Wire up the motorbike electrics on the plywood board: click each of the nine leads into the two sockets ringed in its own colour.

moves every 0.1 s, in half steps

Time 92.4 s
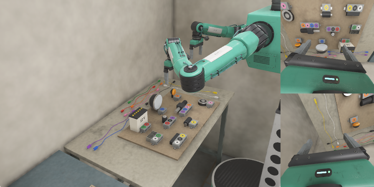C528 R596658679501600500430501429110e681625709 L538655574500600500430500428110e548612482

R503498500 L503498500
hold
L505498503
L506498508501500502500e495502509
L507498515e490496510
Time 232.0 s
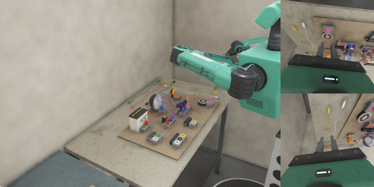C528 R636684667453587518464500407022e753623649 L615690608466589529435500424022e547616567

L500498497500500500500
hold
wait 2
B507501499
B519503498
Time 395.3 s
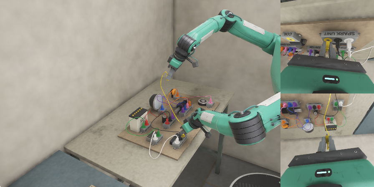C528 R528638545461590520454500411011e616578599 L545715525462579548421500438011e582631417

L503530500
L503528500
hold
hold
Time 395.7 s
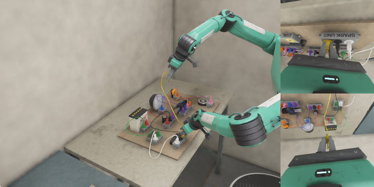C528 R528638545461590520454500411011e616578599 L545717525461578549421500438011e582633416

L501508502e492492512
L501498502
L501496502
hold
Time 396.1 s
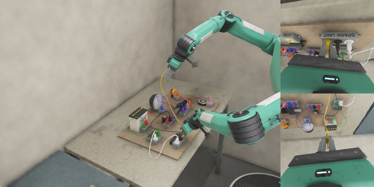C528 R527639545461590520454500411011e616578599 L545717525463579548421500438011e582631417

hold
hold
hold
L501496502500502500511
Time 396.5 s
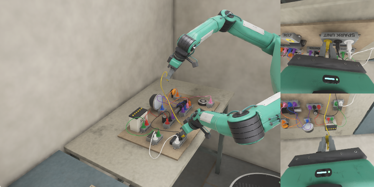C528 R528638545461590520454500411011e616578599 L545716525463579548421500438014e582631417

hold
hold
hold
L504494499
L511478491
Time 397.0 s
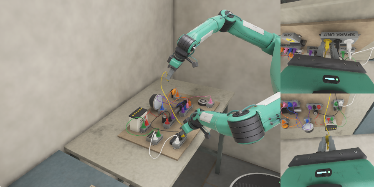C528 R528638545461590520454500411011e616578599 L544716525463579548421500439022e582630417

L518458481
L521436465496500498500
R504500502501500502500 L522422454491502495500
R499516508 L517414441487504490500
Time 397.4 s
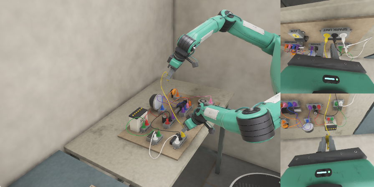C528 R528639545461590520454500411011e616578599 L548704517464581546421500439022e587622409

R493534513502500503500 L512416434483506488500e537428460
R485552520501500504500 L508420427482506487500
R483566524502500506500 L506428421484506487500
R485582530503500507500 L506442421487508490500
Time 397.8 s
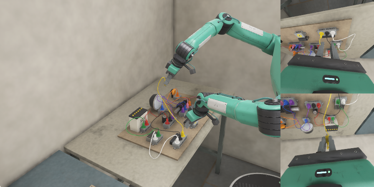C528 R524649549459588522454500411011e614582600 L549687502474589537418500443022e597611399

R491588527503500507500 L507454428489508493500
R507590528503500507500 L505470445
R526588526503500507500e496522514 L504480463496502498500
R547580521503498507500e500510516 L503490485
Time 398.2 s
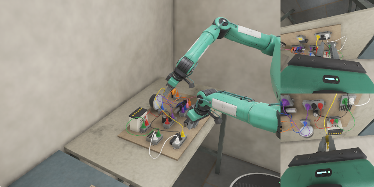C528 R525669554454585524454501411011e612589604 L550680489478591534416500446022e605611391

R567570516502500506500e502502516
R580556510501500504500
R589548506 L503498500
R592542503501500502500
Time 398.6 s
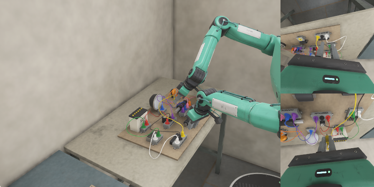C528 R541682556451583525455500411011e613587607 L550680489478592533416499446022e606611391

R594542502
R592544500501500502500
R588550501501500502500
R575558501501500502500
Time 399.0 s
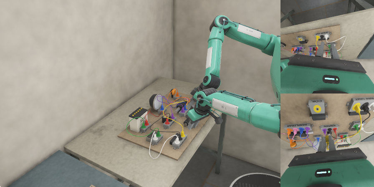C528 R560692556449582526455500411011e613587608 L550680489478592533416499446022e606611391

R562564501e485532481
R540560502e483538482
R521552501e483552498
R511540501e486554511
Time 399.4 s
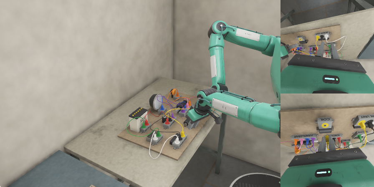C528 R569704555449582526455501411011e610595606 L550680489478592533416499446022e606611391

R504526502e491544515
R501512502e495526507
Re498512504
hold
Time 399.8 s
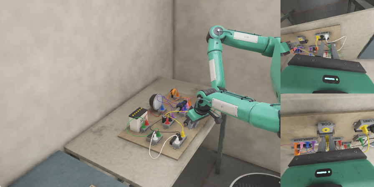C528 R569709555449582526455501411011e609601608 L550680489478592533416499446022e606611391

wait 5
R501498502
hold
hold
R503498500
hold
R504506502
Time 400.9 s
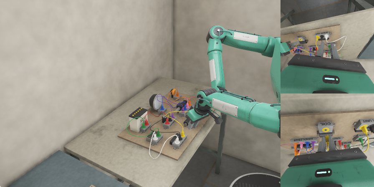C528 R569709555449582526455501411011e609601608 L550680489478592533416499446022e606611391

R507520502
R504528505498500501500
R491524507e495530504
R489518509e497536515
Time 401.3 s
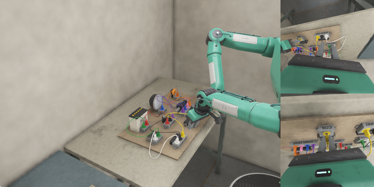C528 R569714556449582526455500411011e608605608 L550680489478592533416499446022e606611391

R498516504e498538520
R500514500500500503500e497532510
hold
hold
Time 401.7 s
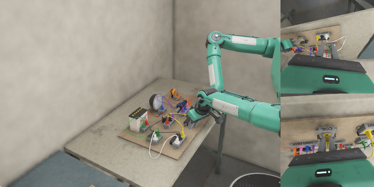C528 R569716556448581527455500411011e608610611 L550680489478592533416499446022e606611391

hold
hold
R501518502
R501528502
R503526500
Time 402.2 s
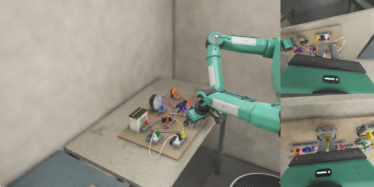C528 R569717556448581527455500411011e608611610 L550680489478592533416499446022e606611391

R503520500
hold
hold
R501522502
R501526502
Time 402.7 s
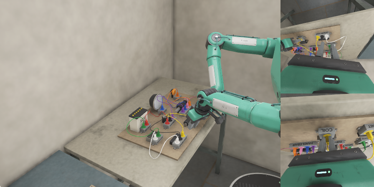C528 R569717556447580527455500411011e608611610 L550680489478592533416499446022e606611391

hold
hold
hold
R501510502
R501498502
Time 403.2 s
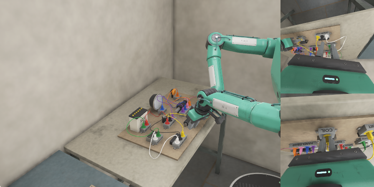C528 R569717556447580527455500411011e608612610 L550680489478592533416499446022e606611391

R501496502
hold
hold
hold
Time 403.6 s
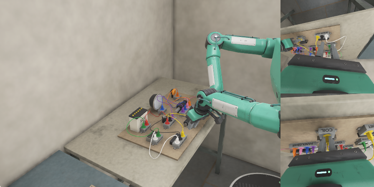C528 R569717557449582526455500411011e608611611 L550680489478592533416499446022e606611390

R501496502500500500511
hold
hold
hold
R504496499
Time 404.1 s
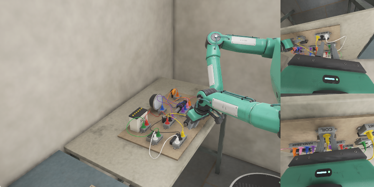C528 R568717557449582526455500411022e608611611 L550680489478592533416499446022e606611390

R512484496 L504496499
R519466492 L507496497502500499500
R525446490499500498500 L508494494
R528432490498500497500 L509494493
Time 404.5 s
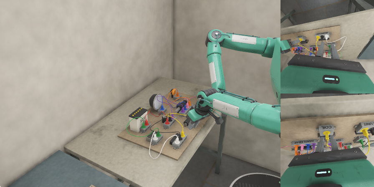C528 R572710555449582526455500411022e609606612 L550679488479592534416500446022e607612389

R528422490496500495500 L509494493
R527416492497500493500 L509494493
R522414493497500490500 L508494494
R519416495496500488540 L506496495498500501540
